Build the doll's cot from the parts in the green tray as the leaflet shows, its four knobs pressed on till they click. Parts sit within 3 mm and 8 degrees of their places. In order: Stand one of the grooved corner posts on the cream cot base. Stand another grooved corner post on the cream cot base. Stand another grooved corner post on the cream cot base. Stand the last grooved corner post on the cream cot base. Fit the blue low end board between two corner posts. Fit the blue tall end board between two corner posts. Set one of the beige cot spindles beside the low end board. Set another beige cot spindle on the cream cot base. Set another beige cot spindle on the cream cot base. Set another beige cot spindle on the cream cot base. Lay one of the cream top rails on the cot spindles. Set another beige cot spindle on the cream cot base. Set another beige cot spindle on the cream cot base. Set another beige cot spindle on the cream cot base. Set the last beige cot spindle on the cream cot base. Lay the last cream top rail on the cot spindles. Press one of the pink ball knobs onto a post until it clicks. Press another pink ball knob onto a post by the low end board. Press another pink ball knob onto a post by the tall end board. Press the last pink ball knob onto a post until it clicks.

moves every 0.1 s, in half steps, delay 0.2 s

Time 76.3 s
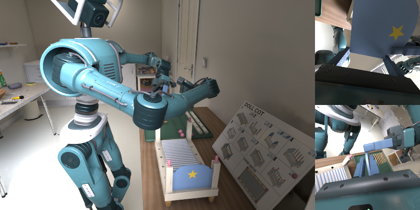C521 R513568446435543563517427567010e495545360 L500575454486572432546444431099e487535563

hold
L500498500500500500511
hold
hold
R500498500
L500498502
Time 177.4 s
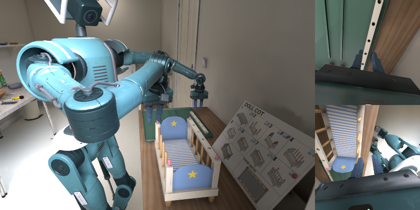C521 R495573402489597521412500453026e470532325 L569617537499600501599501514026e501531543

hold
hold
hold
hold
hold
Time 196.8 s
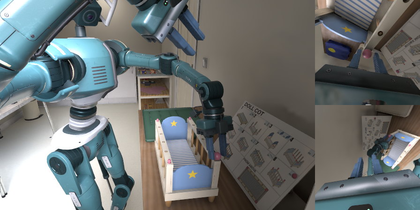C521 R520504348565560546448580470026e432520304 L550593374511595472592501539037e513528457

L500442512
L501438528500502500500
L502458562500504500500
L501486594500506500500e530470605
L502500612500506502500e526478617
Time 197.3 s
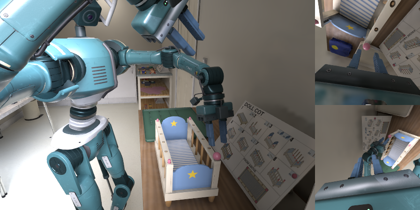C521 R520504348565560547448580470026e432520304 L550580381511595472593500537037e517519466

L500502614500506502500e518490615
L500502612502506502500e508496610
L500504612502506500500e500498606
L500504612500506500500e492498606
L500506612500508502500e484500604
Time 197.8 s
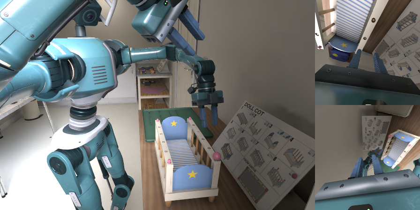C521 R520504348565560547448580470026e432520304 L550580410510595471595500532037e521516496

L500510612502508502500
L500516612502506500500
L500524610500506500500
L500532606500506502500
L500540602500506502500
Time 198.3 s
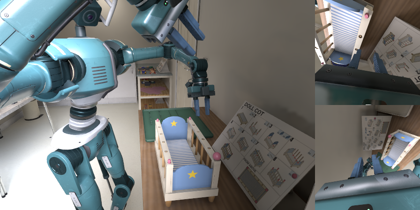C521 R520504348565560546448580470026e432520304 L550583440508595470596500526037e515518523

L500548600502506500500
L501560594502508500500
L501568588500508500500e468522543
L501578580500506500500
L499582572500506500500
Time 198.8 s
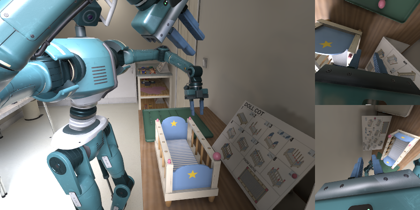C521 R520504348565560546448580470026e432520304 L550597466506595470598501520037e505524540

L498586570500506500500
L500586568500506500500
L500586560
L500580550500504500500
L501564530
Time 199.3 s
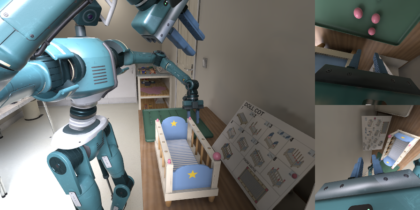C521 R520504348565560546448580470026e432520304 L550620484504595470599501515037e499532545

L502544510
L500522500
L500506498
hold
hold
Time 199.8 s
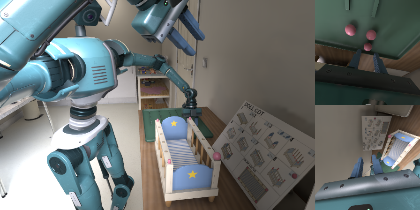C521 R520504348565560546448580470026e432520304 L550630488503595470599501513037e499537544

hold
L498512500
L498524500
L498530502
L500528502e510504488
L500524500e510504488
L502518498e504510492
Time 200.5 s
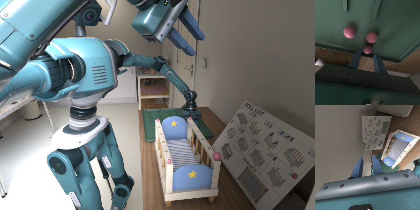C521 R520504348565560546448580470026e432520304 L549635488503595470599501514037e501539542

L500512500
hold
hold
L500500500502500500463
hold
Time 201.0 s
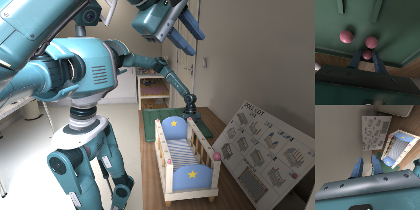C521 R520504348565560546448580470026e432520304 L549638488503595470599501514037e501540541

hold
hold
hold
hold
hold
